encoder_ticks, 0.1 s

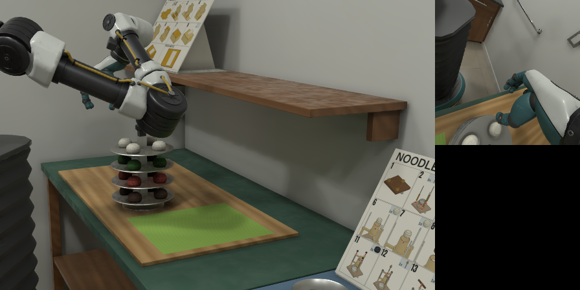R joints 25 59 132 104 -95 -26, 351 -241 307, -1 1 -100, 17 99 0, 53, tips 15 13 124, 24 80 125, 6 81 125, -10 40 66, -21 39 60. Torso joints 388. Base. Camera -1133 -776 540, 97 14 -22, 14 -99 1
2328,2724,3546,3233,964,1751,53,15,13,124,24,80,125,6,81,125,-10,40,66,-21,39,60,388,0,0,2048

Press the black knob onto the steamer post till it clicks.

done
